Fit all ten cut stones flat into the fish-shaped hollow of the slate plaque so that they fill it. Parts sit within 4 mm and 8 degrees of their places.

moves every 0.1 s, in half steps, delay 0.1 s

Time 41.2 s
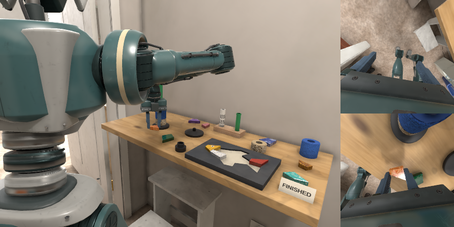C516 R482580460499600500597501523037e543506419 L373552459500600500600500496110e303499432

R565466444500524500500
R577474435500526500500
R580480430498526499500
R582484429498526499500
R582490429498528499500
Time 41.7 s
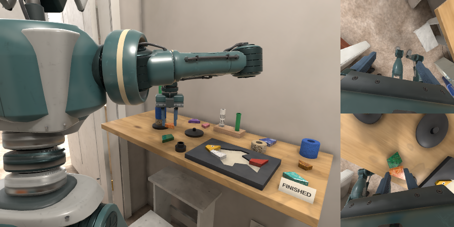C516 R502573444499600501600501499037e555508390 L373552459500600500600500496110e303499432

R582494429498528499500
R583498427500528500500
R580500428500526500500e480544371
R580502428498526499500
R580506428498528499500
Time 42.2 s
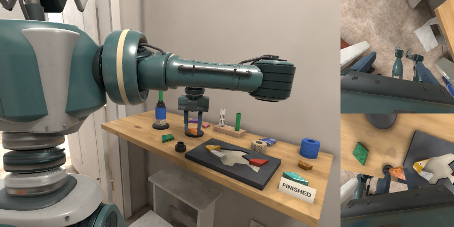C516 R524572425499600501597501474037e553519355 L373552459500600500600500496110e303499432

R583508427498528499500
R582510429498526499500e452526411
R582512429500526500500e449524421
R580512430500528500500e452516434
R579514429498526499500e457510447
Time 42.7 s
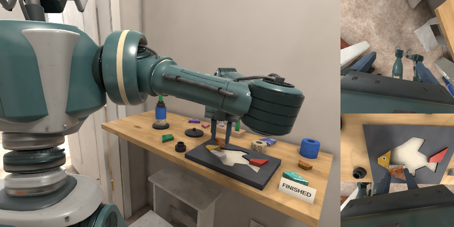C516 R546575407499600501587501450037e540525331 L373552459500600501600500496110e303499432

R578516431498522499500e463506457
R568518441500516500500e470504467
R552518454500510500500e480504480
R535516471
R522514481
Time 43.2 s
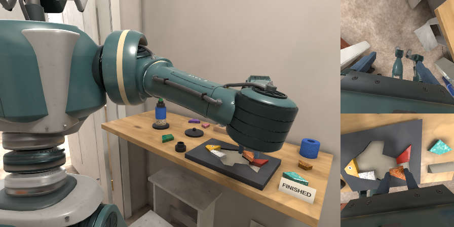C516 R563580393499600501579501439037e533526323 L373552459500600501600500496110e303499432

R512510487
R508506493
hold
R500500500
hold
hold
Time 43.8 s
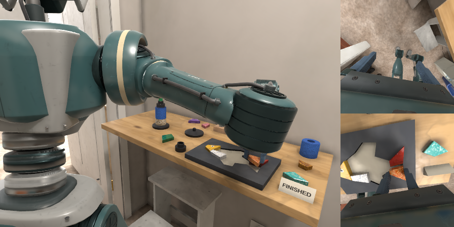C516 R565581391500600501580501439037e532526323 L373552459500600501600500496110e303499432

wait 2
R500504500
R500508500
R500510500
R500508500
R500508500
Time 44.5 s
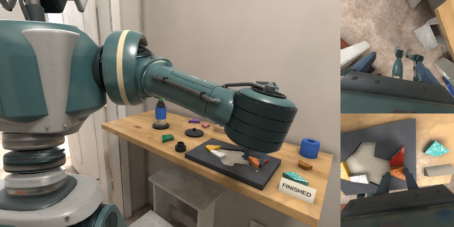C516 R565583391499600501580501439037e532526323 L373552459500600501600500496110e303499432

R500510500
R500510500
R500510500
R498508499e497508500
R498508499e497504498
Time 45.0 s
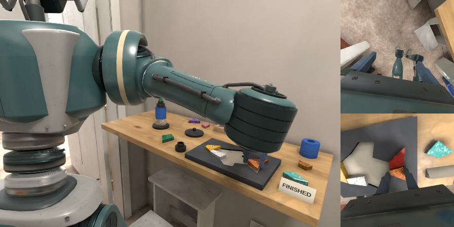C516 R565586391500600501580501439037e532527323 L373552459500600501600500496110e303499432

R498506496e500490497
hold
R500500497
R498500499500500500500
hold
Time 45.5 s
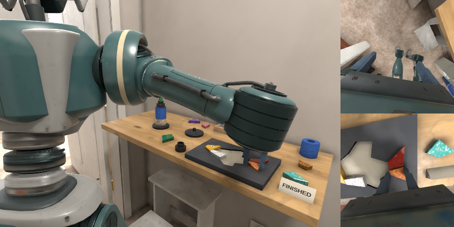C516 R565587391500600502579501439037e532525322 L373552459500600500600500496110e303499432

hold
R498500499499500502510
R498500499499500502506
hold
hold
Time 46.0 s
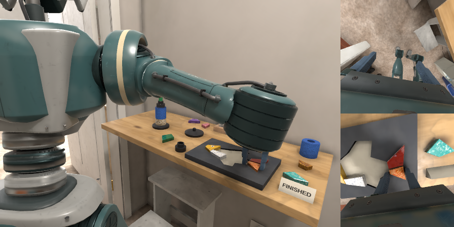C516 R564587391499600501579501439043e532525322 L373552459500600501600500496110e303499432

hold
hold
R500484500
R499470502
R497468510
R495472524500500500504
